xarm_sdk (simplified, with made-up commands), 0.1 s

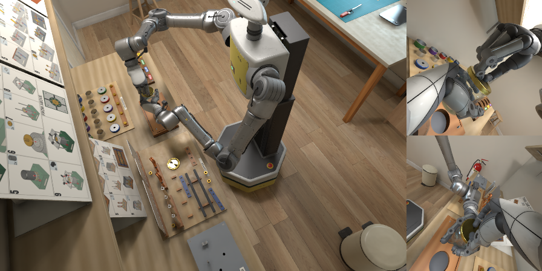R 579 -89 1074, -2 0 -100, -6 100 0, 5, tips 17 35 122, 18 66 123, 7 47 73, -11 43 65. L 572 -130 1029, -25 -97 -8, -97 25 0, 23, tips 13 -15 135, 24 -60 129, 5 -49 127, -12 -56 126. Base. Camera 495 854 2061, -9 -51 -85, -95 30 -8
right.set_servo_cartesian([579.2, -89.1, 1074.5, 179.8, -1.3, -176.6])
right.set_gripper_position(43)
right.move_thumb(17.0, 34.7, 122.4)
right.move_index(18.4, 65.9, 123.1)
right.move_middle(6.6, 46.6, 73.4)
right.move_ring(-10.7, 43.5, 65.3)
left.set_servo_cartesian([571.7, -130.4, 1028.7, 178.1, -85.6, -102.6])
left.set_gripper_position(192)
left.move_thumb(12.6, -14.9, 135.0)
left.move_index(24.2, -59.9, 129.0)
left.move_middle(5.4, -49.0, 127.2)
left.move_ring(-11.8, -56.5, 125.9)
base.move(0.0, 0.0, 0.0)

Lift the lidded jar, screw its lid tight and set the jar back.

right.set_servo_cartesian([578.5, -87.4, 1069.5, 180.4, -1.7, -177.1])
right.set_gripper_position(0)
right.move_thumb(18.0, 44.4, 119.4)
right.move_index(19.4, 58.0, 120.2)
right.move_middle(6.6, 46.6, 71.3)
right.move_ring(-10.7, 44.5, 63.2)
left.set_servo_cartesian([571.9, -130.3, 1029.5, 175.6, -85.1, -100.4])
left.set_gripper_position(68)
left.move_thumb(16.0, -35.9, 133.7)
left.move_index(23.2, -52.1, 126.4)
left.move_middle(5.2, -40.8, 122.6)
left.move_ring(-11.5, -49.2, 123.0)
